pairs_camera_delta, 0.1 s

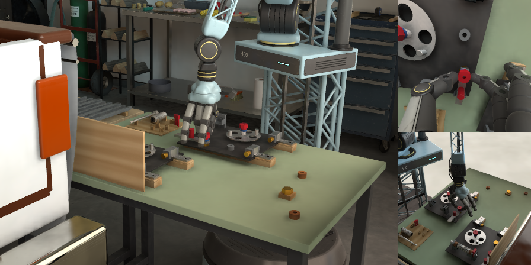R 20 -4 1915, -2 95 31, -43 27 -86, 25, tips 0 -26 175, 30 95 176, 0 22 178, -30 95 176. Base. Camera 674, 2 -95 -32

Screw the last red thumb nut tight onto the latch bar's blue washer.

position x=+0 y=+0 z=+0 rotation rx=+0.1 ry=+0.9 rz=+0.3 grip=-1 thumb thumb_x=+0 thumb_y=+0 thumb_z=+0 index index_x=+0 index_y=+0 index_z=+0 middle middle_x=+0 middle_y=+0 middle_z=+0 ring ring_x=+0 ring_y=+1 ring_z=+0 | base forward=+0 left=+0 turn_left=+0.0
